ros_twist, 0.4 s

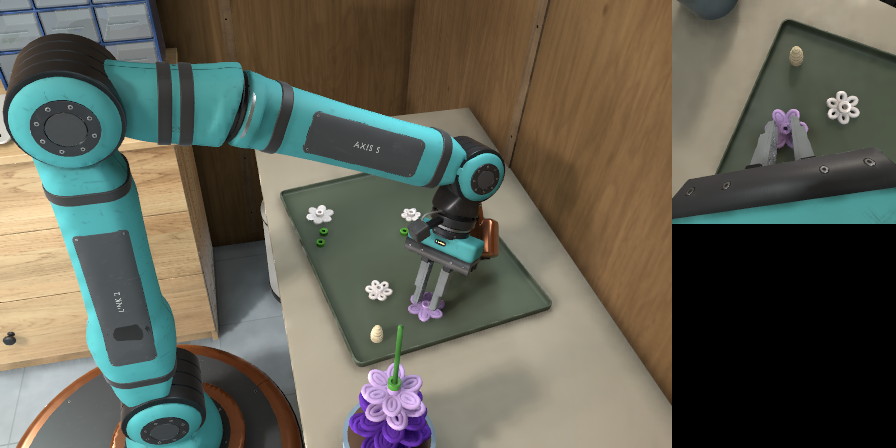R 506 -120 33, -35 -24 -91, -55 83 -1, 19. Camera 129 -660 785, 28 68 -67, 93 -38 -1

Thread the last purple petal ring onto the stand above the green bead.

twist: {linear: {x: 0.000, y: 0.000, z: -0.005}, angular: {x: 0.00, y: 0.01, z: 0.00}}
gripper: {position: 0.022}
